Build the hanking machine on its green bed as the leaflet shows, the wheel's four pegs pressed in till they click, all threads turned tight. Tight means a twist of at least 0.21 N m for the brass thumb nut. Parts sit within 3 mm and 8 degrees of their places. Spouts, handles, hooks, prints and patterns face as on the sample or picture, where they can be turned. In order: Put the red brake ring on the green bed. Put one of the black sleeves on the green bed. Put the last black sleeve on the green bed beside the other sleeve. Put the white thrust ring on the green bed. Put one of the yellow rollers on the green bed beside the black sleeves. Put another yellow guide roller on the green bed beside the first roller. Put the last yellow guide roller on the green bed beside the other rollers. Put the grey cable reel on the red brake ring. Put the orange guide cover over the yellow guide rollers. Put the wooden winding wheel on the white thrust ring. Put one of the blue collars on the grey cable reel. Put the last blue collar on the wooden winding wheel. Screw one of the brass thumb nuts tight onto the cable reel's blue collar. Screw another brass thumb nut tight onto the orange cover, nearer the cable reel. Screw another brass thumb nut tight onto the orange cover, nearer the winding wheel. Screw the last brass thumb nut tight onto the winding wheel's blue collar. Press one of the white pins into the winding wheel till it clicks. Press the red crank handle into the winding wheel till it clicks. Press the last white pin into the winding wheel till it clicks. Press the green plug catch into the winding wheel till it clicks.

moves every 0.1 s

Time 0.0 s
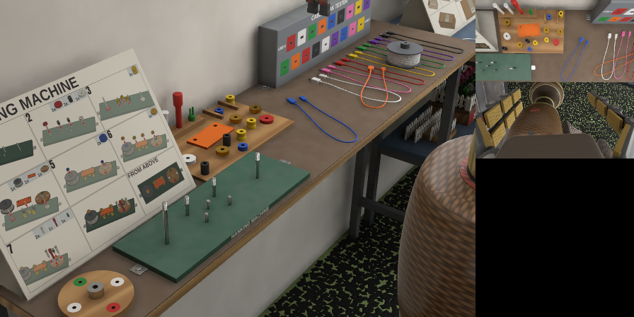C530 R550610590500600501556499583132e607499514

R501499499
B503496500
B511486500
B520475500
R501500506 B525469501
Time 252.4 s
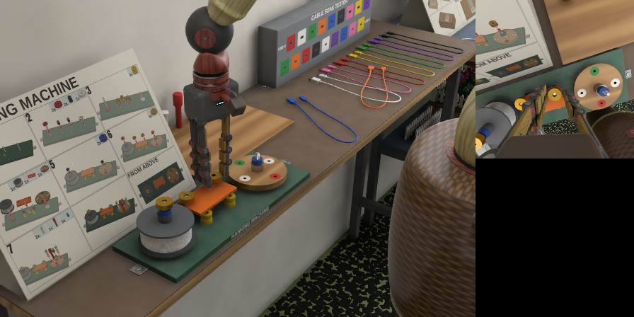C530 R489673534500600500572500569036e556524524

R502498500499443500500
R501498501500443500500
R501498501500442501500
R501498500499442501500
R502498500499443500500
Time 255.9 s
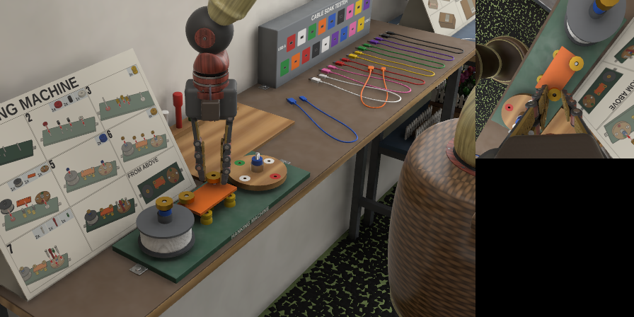C530 R488673534500600499401500510027e556524525

R502498501501559499500
R502498501501558499500
R502498500500558499500
R502498500500558500500
R502498500500558500500
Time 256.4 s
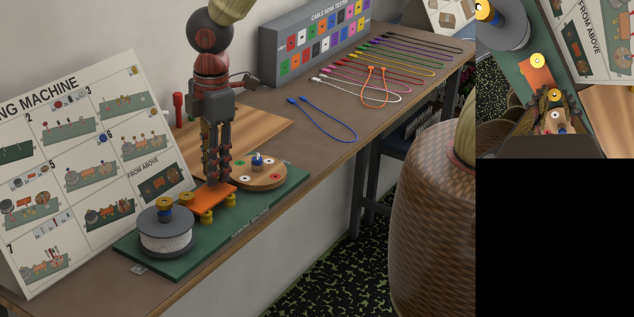C530 R489673534499600500458500591027e557524524

R502498500500558499500
R502498500500558499500
R502498500500557500500
R502498500500558500500
R502498500500558500500
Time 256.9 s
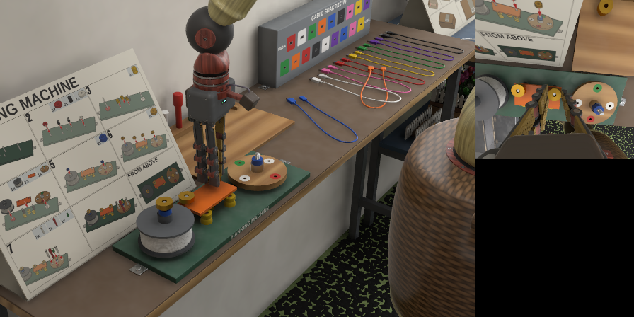C530 R489673534500600500556500583027e556524525

R501498500500558500500
R501498500501557500500
R501498500501557499500
R501498500500558499500
R501498501500558500500
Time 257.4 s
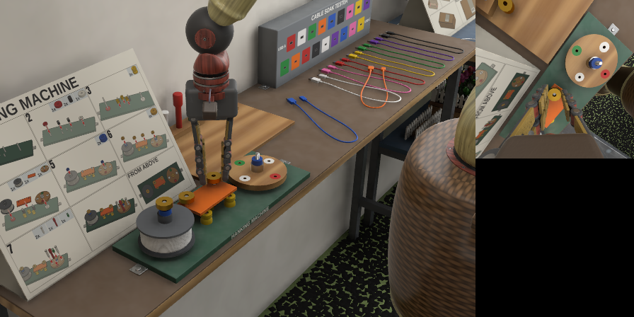C530 R489673534500600500600500494027e556524525

R501498501500558500500
R501498501501558500500
R501498501501558499500
R501498501501557499500
R501498501500557500500
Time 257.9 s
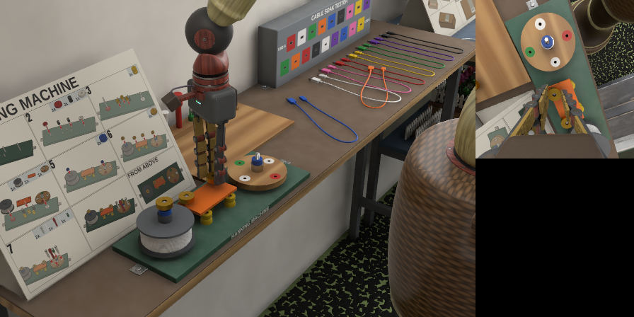C530 R489673534500600500547500412027e556525524

R502498501500554500510
R502498501500535500509
hold
hold
hold
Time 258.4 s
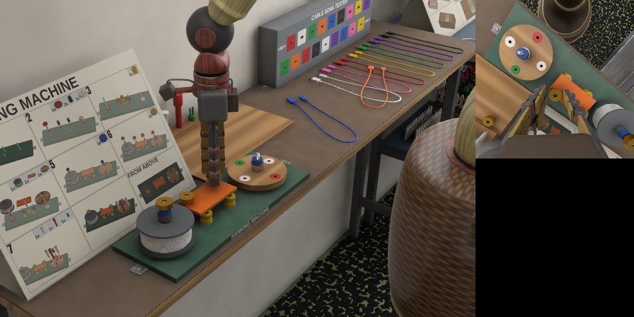C530 R489673535500600499508499400037e556524525

hold
hold
hold
hold
R501498501500478500500
R501498500500455500500
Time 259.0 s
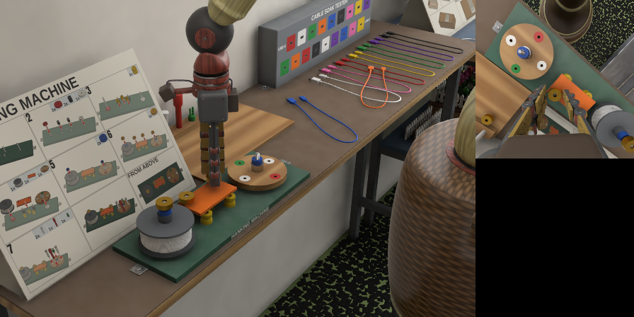C530 R489673534500600500518500402036e556524525

R501499500500444501500
R502499500500443501500
R502498501500442500500
R501498500500442500500
R501498500499442500500
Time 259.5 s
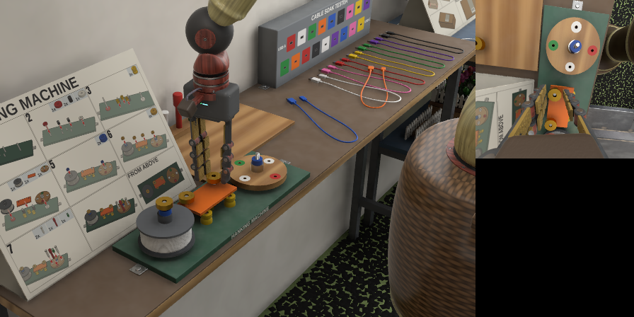C530 R489673534500600500593500464036e556524524

R502499500499443500500
R501498501499443500500
R501498500500442501500
R501498500500442501500
R502498500500442500500
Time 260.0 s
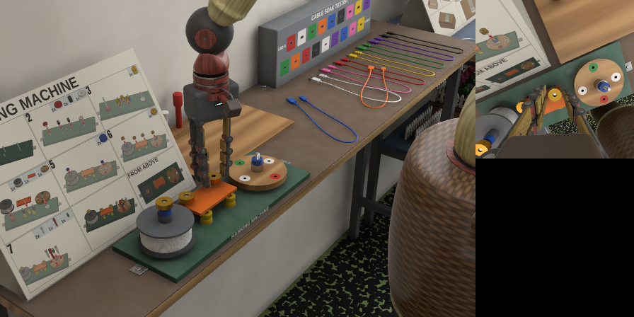C530 R489673534500600500579500561036e556524524

R502498501499443500500
R501498501499443500500
R501499500500442500500
R501499500500442501500
R502498500500442501500
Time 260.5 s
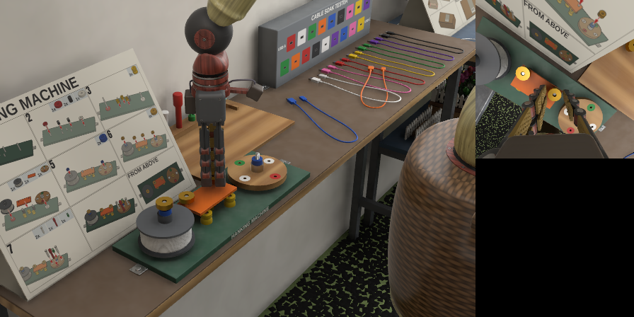C530 R489673534500600500488500599036e556525524

R502498501499443500500
R501498500500443500500
R501499500500443500500
R501498500500442501500
R501498500499442501500
